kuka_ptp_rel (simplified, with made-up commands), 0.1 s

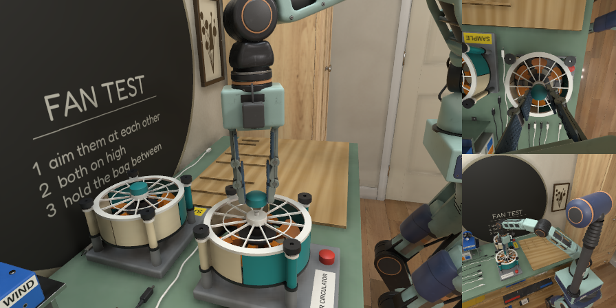R joints -59 49 -25 62 20 73 108, 465 453 188, 0 0 -100, -95 -31 0, 37. Torso joints 355. Base. Camera 324 912 442, 35 -87 -36, -94 -35 -6

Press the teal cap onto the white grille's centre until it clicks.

PTP_REL {A1 -0.02, A2 -0.04, A3 0.03, A4 0.24, A5 0.01, A6 -0.22, A7 -0.05}
GRIP(0.0)
